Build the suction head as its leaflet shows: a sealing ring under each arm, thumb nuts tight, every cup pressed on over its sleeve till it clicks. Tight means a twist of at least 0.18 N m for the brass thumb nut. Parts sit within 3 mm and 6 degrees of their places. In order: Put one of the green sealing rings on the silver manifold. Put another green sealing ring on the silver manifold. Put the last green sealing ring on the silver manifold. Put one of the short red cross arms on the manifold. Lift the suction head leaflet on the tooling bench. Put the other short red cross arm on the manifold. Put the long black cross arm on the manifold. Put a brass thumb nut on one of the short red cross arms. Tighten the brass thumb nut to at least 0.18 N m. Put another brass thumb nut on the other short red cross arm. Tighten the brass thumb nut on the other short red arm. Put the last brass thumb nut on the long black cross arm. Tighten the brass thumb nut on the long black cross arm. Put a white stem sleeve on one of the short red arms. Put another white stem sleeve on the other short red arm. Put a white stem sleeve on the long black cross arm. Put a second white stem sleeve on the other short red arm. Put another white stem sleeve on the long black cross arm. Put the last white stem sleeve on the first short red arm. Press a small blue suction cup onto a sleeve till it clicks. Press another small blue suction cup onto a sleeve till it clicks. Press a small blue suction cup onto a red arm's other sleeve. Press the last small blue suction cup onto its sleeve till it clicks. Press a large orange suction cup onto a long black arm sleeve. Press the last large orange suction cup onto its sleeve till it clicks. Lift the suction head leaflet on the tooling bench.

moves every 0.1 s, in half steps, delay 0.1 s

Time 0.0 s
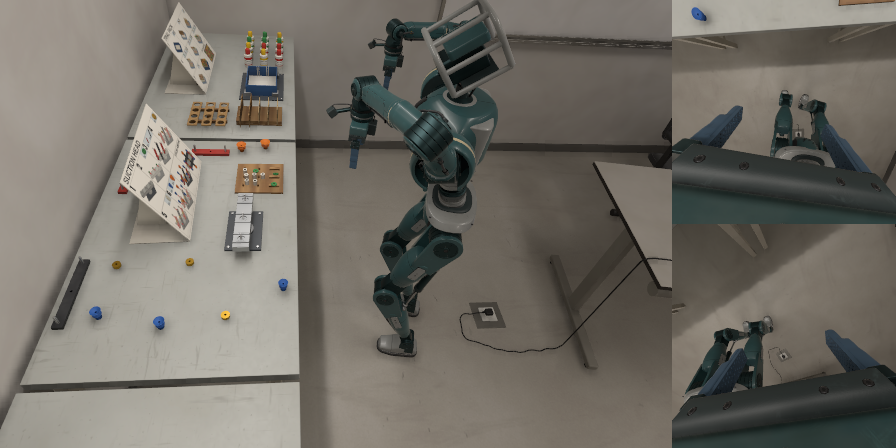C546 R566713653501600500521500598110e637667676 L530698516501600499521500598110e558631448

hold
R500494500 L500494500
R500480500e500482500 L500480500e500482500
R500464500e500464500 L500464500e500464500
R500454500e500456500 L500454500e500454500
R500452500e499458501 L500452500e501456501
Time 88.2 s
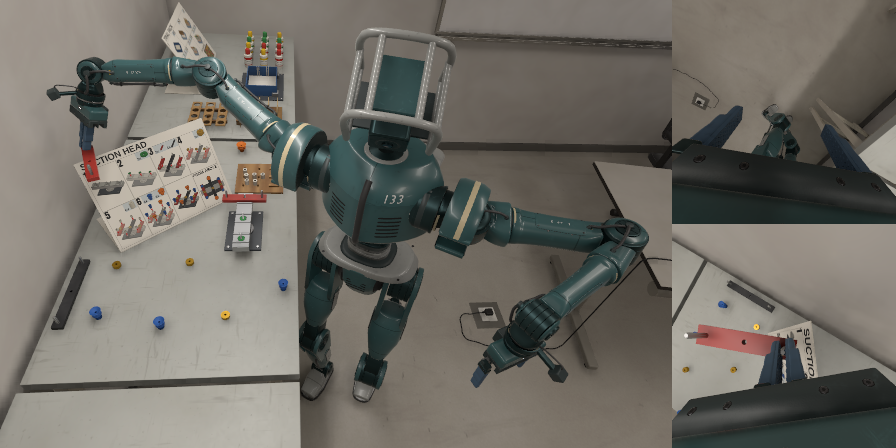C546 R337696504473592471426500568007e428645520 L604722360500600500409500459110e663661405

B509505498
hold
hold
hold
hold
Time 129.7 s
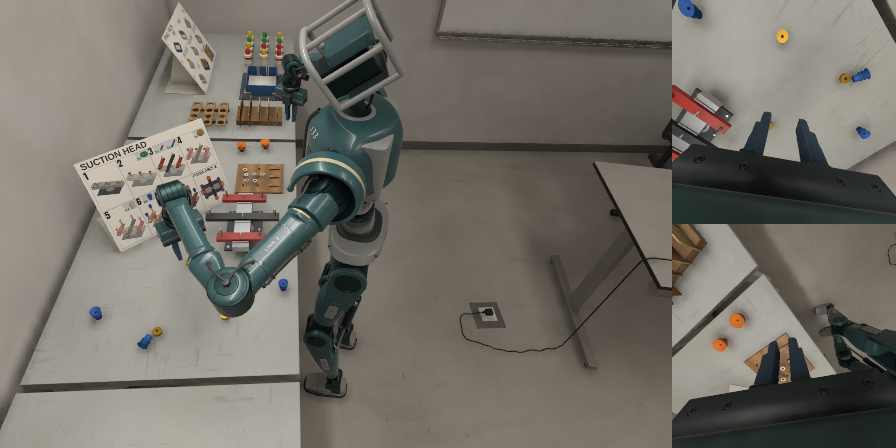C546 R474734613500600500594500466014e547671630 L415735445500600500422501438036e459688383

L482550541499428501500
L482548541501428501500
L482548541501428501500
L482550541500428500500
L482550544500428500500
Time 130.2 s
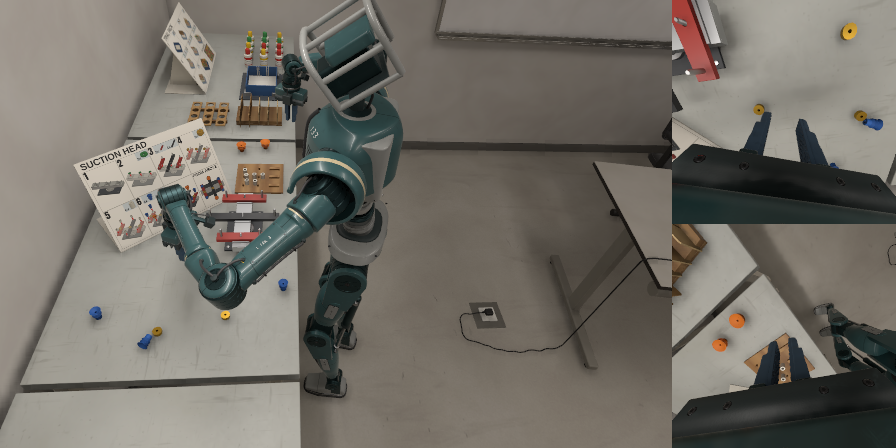C546 R474734613500600500594500466014e547671630 L411747455500600500471500404036e452697392

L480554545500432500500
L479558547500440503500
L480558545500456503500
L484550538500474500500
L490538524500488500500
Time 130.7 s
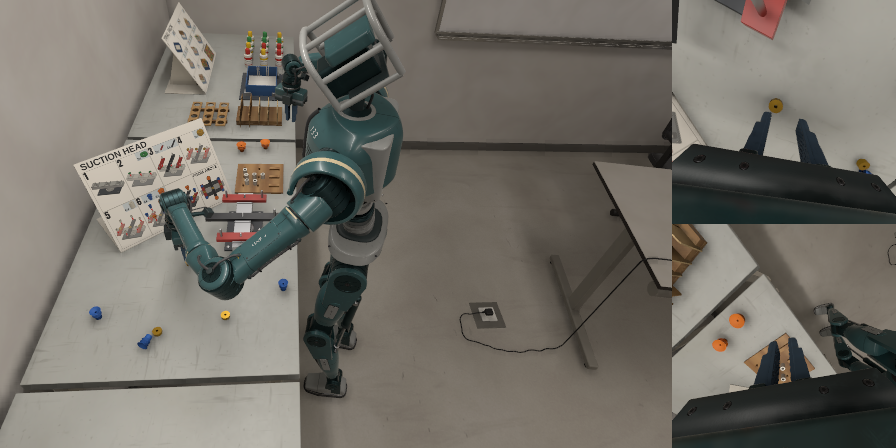C546 R474734613500600500594500466014e547671630 L405763468500600500529500404036e448707405

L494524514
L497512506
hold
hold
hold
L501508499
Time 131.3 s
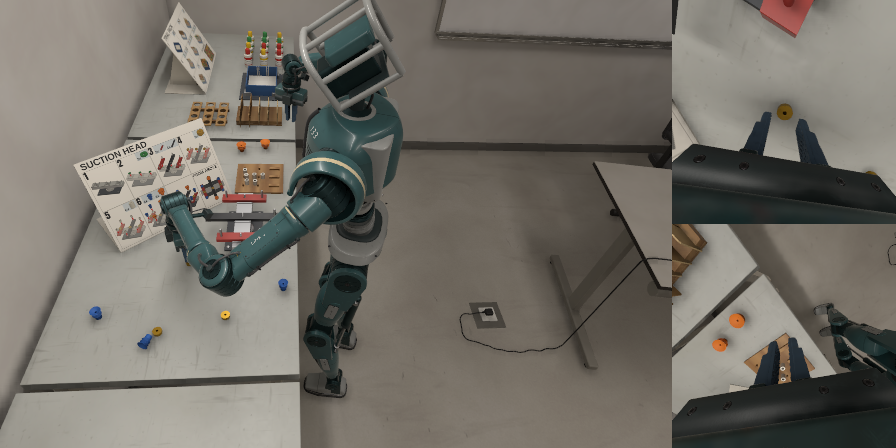C546 R474734613500600500594500466014e547671630 L404768470500600500532500405036e447710409

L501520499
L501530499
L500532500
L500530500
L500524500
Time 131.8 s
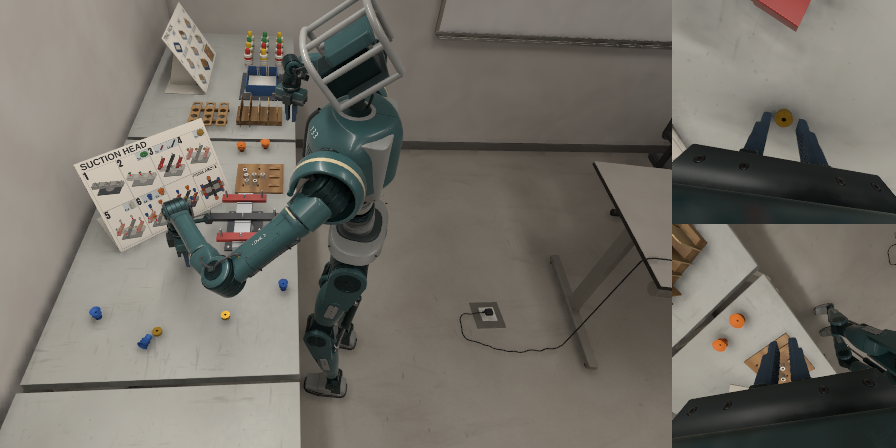C546 R474734613500600500594500466014e547671630 L404774470500600500532500405036e448711410

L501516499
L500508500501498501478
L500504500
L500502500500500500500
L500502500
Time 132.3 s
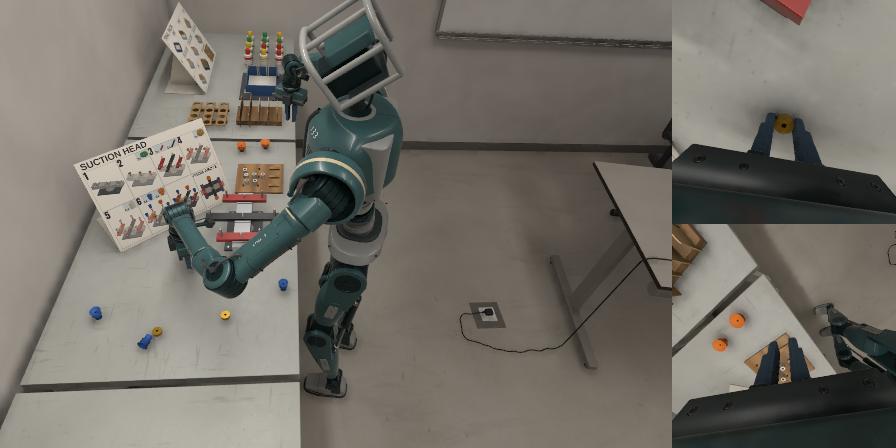C546 R474734613500600500594500466014e547671630 L404777470499600501533501406025e449713410

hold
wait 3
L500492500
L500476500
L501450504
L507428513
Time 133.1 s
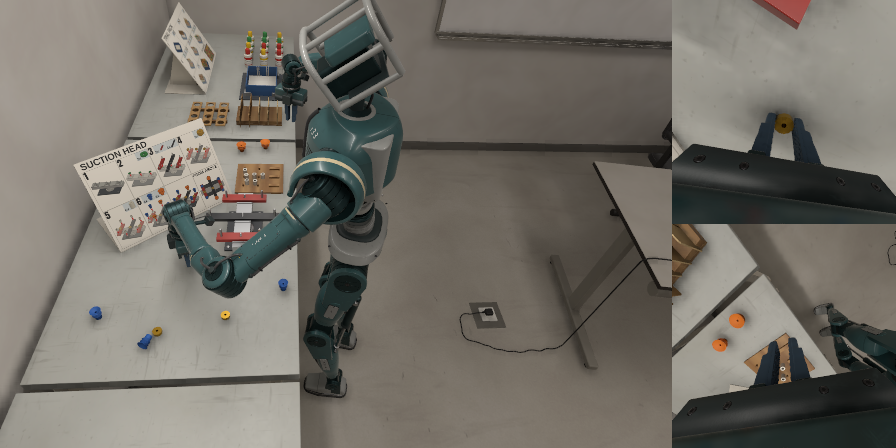C546 R474734613500600500594500466014e547671630 L404775470500600500533500405024e448712410

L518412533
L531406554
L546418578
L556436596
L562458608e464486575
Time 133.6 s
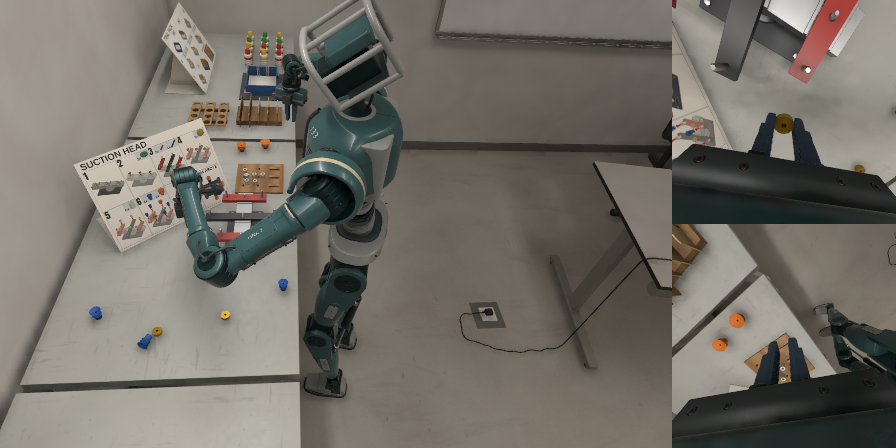C546 R474734613500600500594500466014e547671630 L412752484499600500533501405024e443708414

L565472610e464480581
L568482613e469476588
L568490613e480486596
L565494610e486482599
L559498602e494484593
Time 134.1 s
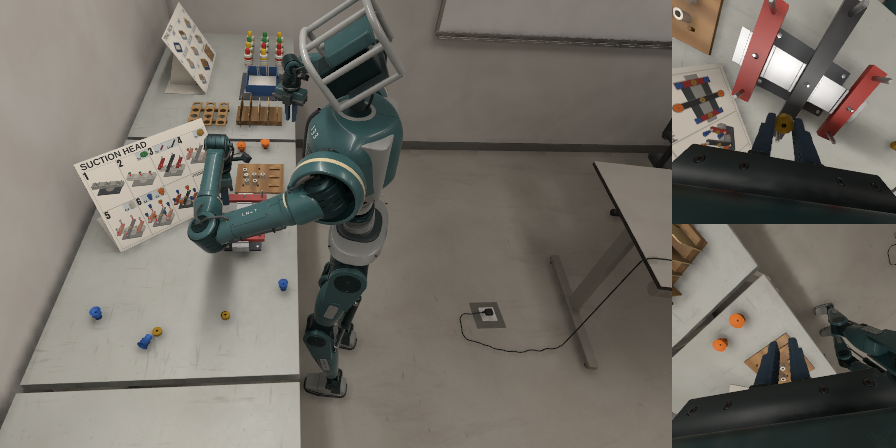C546 R474734613500600500594500466014e547671630 L430746514500600500533500405024e435703437

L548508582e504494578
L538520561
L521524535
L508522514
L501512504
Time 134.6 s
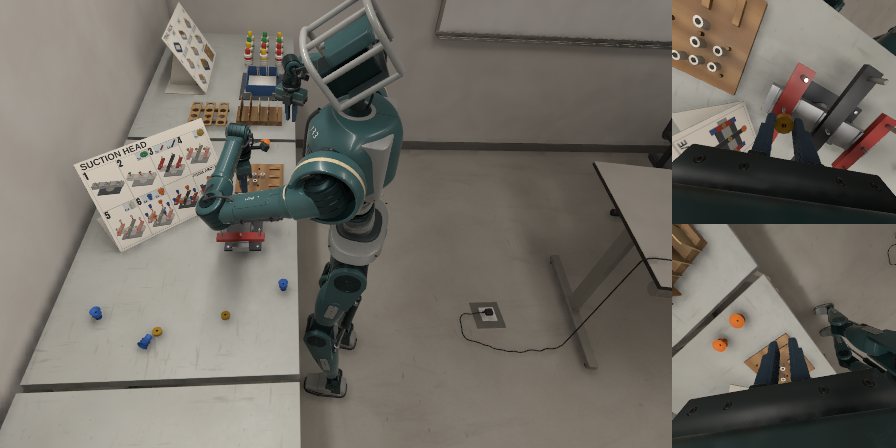C546 R474734613500600500594500466014e547671630 L440750531500600500533500405024e436703456

L501504501
hold
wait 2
L499504499
L499506499
L500508497
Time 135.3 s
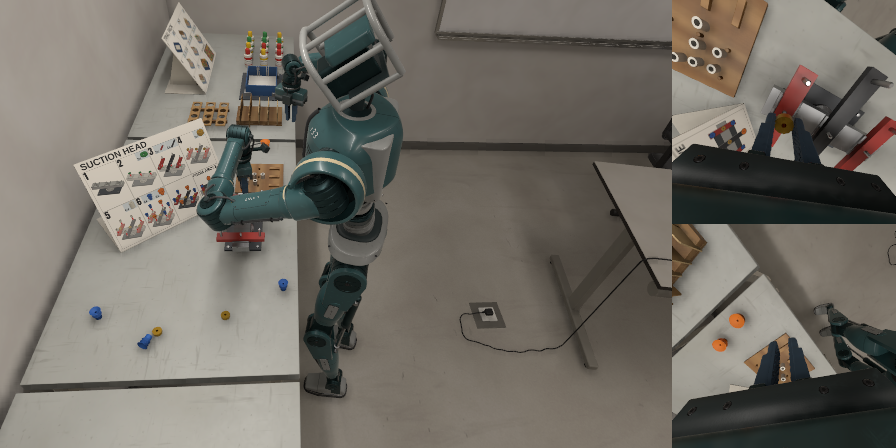C546 R474734613500600500594500466014e547671630 L440751531500600500533500405024e437703456

L500508497
L499510499
L500510500
L500510500
L500510500
